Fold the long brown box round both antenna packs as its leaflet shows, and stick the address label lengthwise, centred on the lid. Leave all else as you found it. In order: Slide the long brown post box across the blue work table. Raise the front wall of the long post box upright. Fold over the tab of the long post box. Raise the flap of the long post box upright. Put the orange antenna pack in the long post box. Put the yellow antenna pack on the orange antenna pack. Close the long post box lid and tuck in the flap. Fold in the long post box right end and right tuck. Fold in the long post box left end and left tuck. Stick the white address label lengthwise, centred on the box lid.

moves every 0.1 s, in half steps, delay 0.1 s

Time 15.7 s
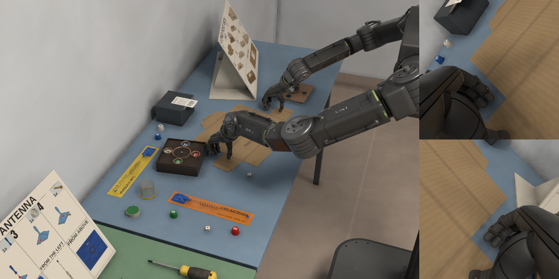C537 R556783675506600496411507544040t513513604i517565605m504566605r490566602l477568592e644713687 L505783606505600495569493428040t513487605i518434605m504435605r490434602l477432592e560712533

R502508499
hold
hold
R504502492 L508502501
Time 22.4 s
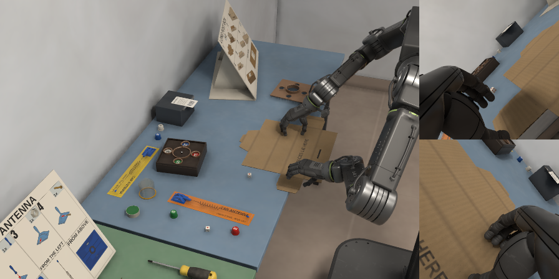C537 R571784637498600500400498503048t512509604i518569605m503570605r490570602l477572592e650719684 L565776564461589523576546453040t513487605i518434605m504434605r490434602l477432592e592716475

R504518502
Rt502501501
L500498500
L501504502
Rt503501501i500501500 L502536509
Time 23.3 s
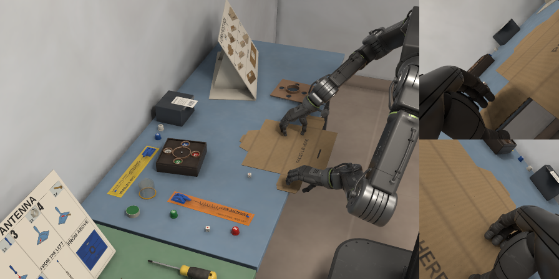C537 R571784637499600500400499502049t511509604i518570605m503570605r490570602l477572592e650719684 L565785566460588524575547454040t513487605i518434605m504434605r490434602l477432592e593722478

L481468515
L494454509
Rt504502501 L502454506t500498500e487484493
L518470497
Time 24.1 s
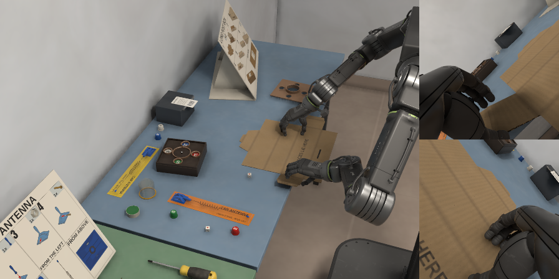C537 R571784637500600500400500502049t512509605i518570605m503570605r490570602l477572592e649719684 L566778567460588524575547454037t513485605i518436605m504435605r490437602l477436592e592720477

R501482502500500503500 L596500497l500496500
R488476507t502502500i500498500m500498500 L587498519500504500500e530528513
R468476514t498507499i500494500m500497499 L573498540500510500500e530536523
R441486525t498513498i500491500m500496499 L556500570500516500500e528548539
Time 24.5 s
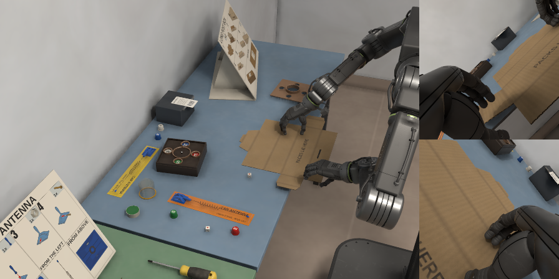C537 R570782637499600500400499502046t516511606i518570605m503570606r490570602l477572592e650719685 L581779566460589524575547454039t512487605i518435605m503434605r490434602l477432592e598723476

R417494533t498497499i500502500m500501500 L545504592500520500500
R411500535 L538508602500522500500
R423504531i500506500 L532512599500522500500
R452510519 L529528588500518500500
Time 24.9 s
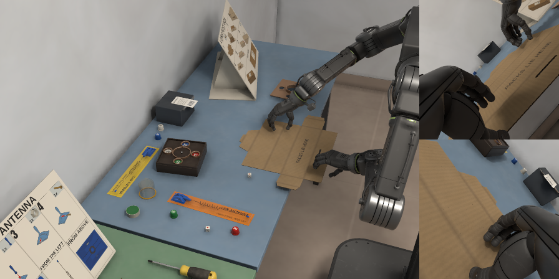C537 R558781642499600500400499502042t513514604i518568605m503568605r490570602l477572592e642717683 L589779581463588528570547446040t512487605i518435605m504434605r490434602l477432592e602732485

R477518510t500498500e480500490 L526542573502514499500
R497526502 L519536548
R502528499 L510520523
R502522499 L504506505500502500500
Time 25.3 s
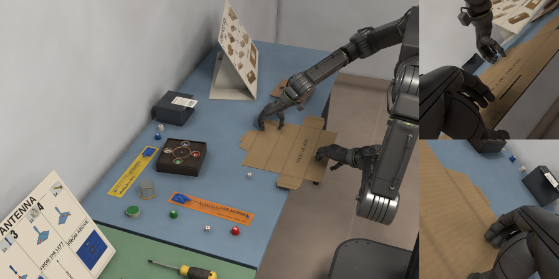C537 R551783645499600500400499502047t513509604i518570605m503569605r490570602l477572592e637717681 L593784594465588531565547440040t512487605i518435605m504434605r490434602l477432592e604739496

hold
Rm500501500
hold
hold
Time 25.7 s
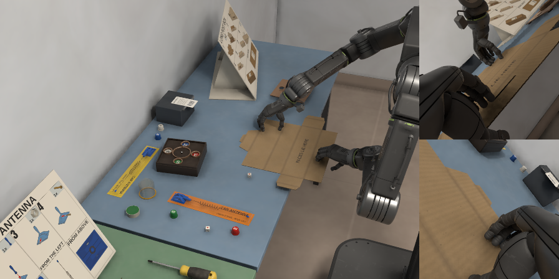C537 R551784645499600500400499502048t512508604i517569605m503569605r490570602l477572592e637717680 L594786595466588532564547439040t512487605i518435605m504434605r490434602l477432592e604739496

Rt502501501
Rt502502501
Rm501502501 L497502502
hold
Rt503502501
hold
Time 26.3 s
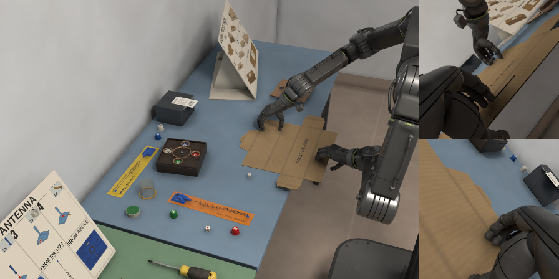C537 R551784645499600500400499502048t512509604i518570605m504569605r490570602l477572592e636717680 L594786595466588532564547439040t512487605i518435605m504434605r490434602l477432592e604739496

Rm500502501 L497500500
Rt503502501
Ri501500500
L492500506
Ri500500499m500503501 L484500515
Rt504502501i499500500 L473502523e482502519
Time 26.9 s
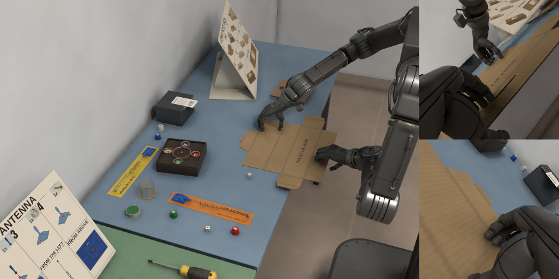C537 R551784645499600500400500502048t512509605i518570605m503569605r490570602l477572592e636717680 L593786596466588532564547440040t512487605i518435605m504434605r490434602l477432592e604739496

L468502527e477502523
L468482524
Rt504502500 L473442518
Rm500503500 L475406514
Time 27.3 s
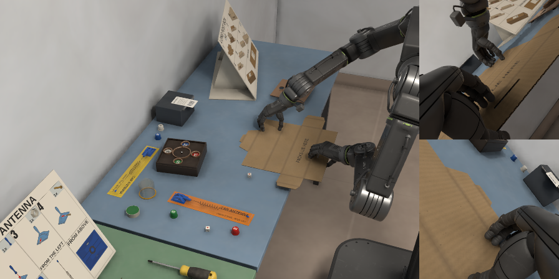C537 R551784645500600500400500502048t512509605i517570605m503569605r490570602l477572592e636717680 L589785600466588532564547439042t513489605i518435605m504434605r490434602l477432592e601740500

L468388514t500496500e462484499
Rt505502500 L458386517t500494500
L446390521
Lt499494500
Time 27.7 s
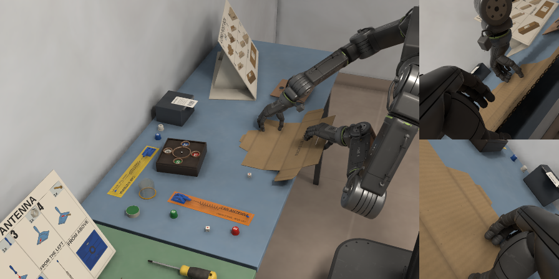C537 R551784645500600500400500502048t512509604i517570605m503570605r490570602l477572592e636717680 L583766602466588532565547439043t513490605i518435605m504434605r490434602l477432592e595737500

L498500501t499494500
Ri501500500m500502501 L529562488e526508488
L542594483e538512484
L549584478499502498500e535510483
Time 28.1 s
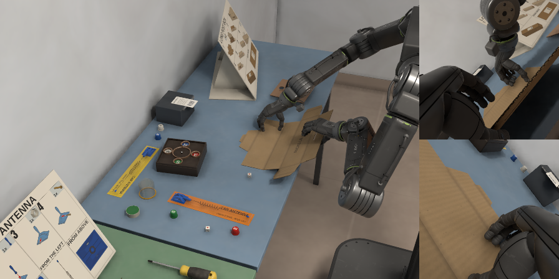C537 R551784645499600500400499502048t512509604i517569605m503570605r490570602l477572592e636717681 L582764603466588532565547439039t513486605i518435605m504434605r490434602l477432592e594737501

Rt505502501 L560552470496502495500e539508478
L555510466494500492500t500499499e527502477
Ri500501500 L532476473490500490500t500501499e514498482
L496456485487500487500t500503500r500499500e496494491
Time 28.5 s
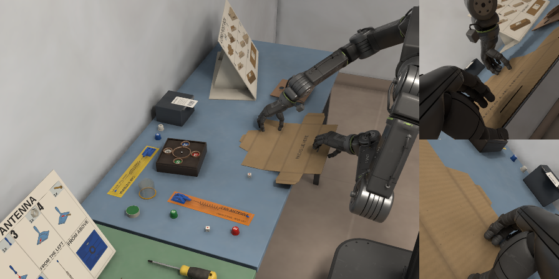C537 R551784645499600500400499502048t512509605i518569605m504570605r490570602l477572592e636717681 L593774597468590530565544438037t512484604i518435605m504434605r490434602l477432592e600738497

Rt506502500i499500500 L466448495484500482500e488496501
L438462504483498481500t500504500i500498500m500499500r500498500l500498500e476494511
L414488510481498479500t500502500
L394512516479498479500t500503500i500497500m500498500r500498500l500498500
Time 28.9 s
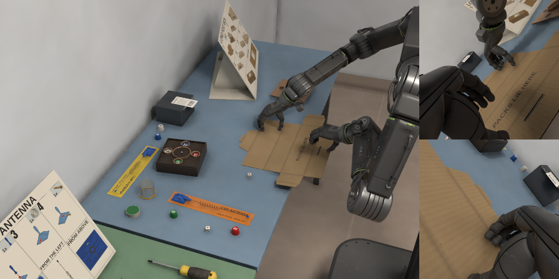C537 R551784645499600500400499502049t512509604i517570605m504570605r490570602l477572592e636717681 L587767596478595521570531435041t512488604i518434605m504434605r490433602l477431592e598738497

L381526518477498477500m500498500
L375532520476496475500t500503500i500498500m500497500r500498500l500498500
L372534520478496474500r500498500
Rt506503501i501500500 L395526517481496479500
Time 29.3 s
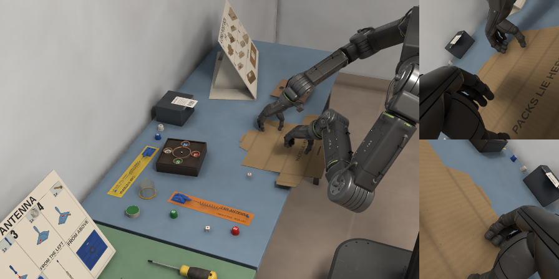C537 R551784645499600500400499502049t512508604i517569605m504570605r490570602l477572592e637717681 L569771598489599509573514433046t512490604i518431605m503432605r490431602l477430592e587734503

Rm499502501 L437514510
L475504504
hold
hold
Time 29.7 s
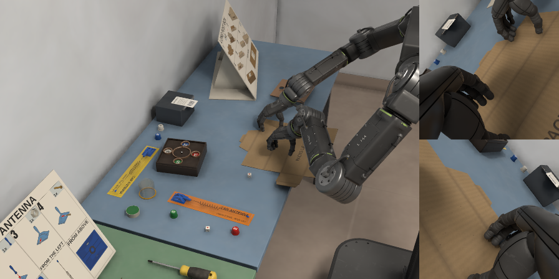C537 R551784645499600500400499502049t512508605i518569605m504569605r490570602l477572592e636717681 L556775600499600501575501434048t512491604i518431605m503430605r490430602l477428592e580732509

Rt506504500i499500500
hold
Rt507504500m499503501
L501502502
hold
Rt507504501
hold
